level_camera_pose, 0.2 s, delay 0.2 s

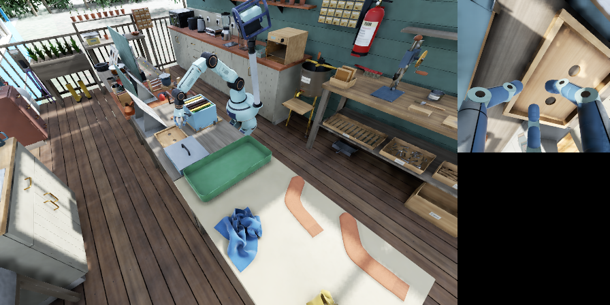R -433 901 1247, -14 98 -12, -79 -18 -58, 37, tips 0 -26 147, 23 14 147, -23 14 147. Base. Camera 984, -3 70 71, 100 5 0
R392725562486598488421482442037t500500500i500500500m500500500 B500500500

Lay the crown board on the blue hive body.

R391737562486598488421482442037
